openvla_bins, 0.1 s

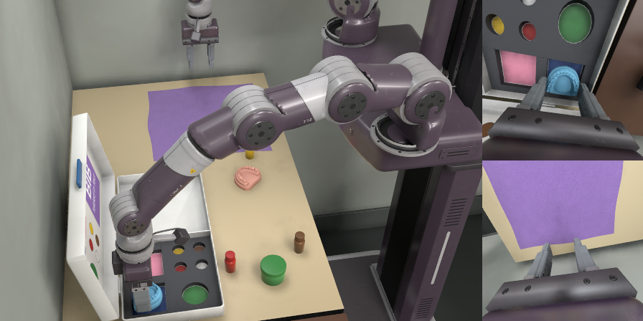R -110 -268 1755, -1 74 67, -99 9 -11, 44. L -195 260 1273, 0 75 67, 16 66 -74, 61. Base. Camera 1088, 0 -74 -67

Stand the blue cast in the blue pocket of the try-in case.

128 128 128 128 128 128 118 128 131 130 128 128 128 152 128 128 128
